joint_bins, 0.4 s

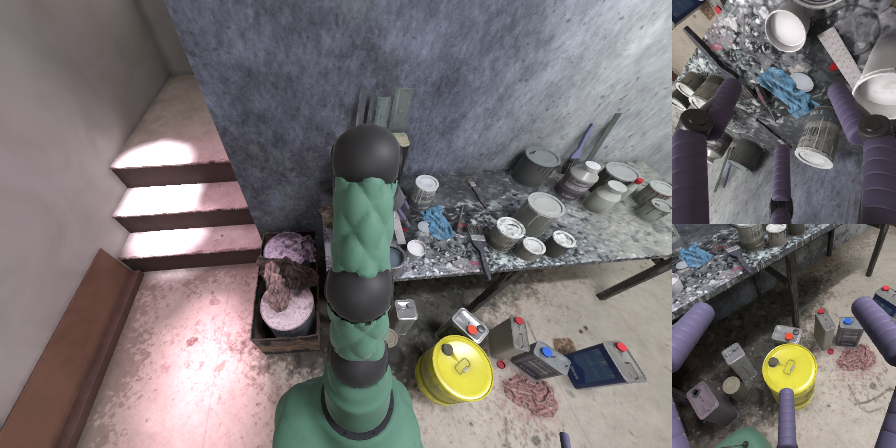R joints 3 -9 42 129 117 45 -19, 418 -12 287, 56 76 -33, 81 -42 41, 102. L joints 75 -2 15 106 38 41 -29, 251 614 234, 49 -1 -87, -85 23 -48, 71. Torso joints 156. Camera -21 76 919, 6 61 -79, 100 -9 0

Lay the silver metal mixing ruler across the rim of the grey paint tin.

128 128 128 128 128 128 128 255 112 162 123 84 74 113 78 178 128
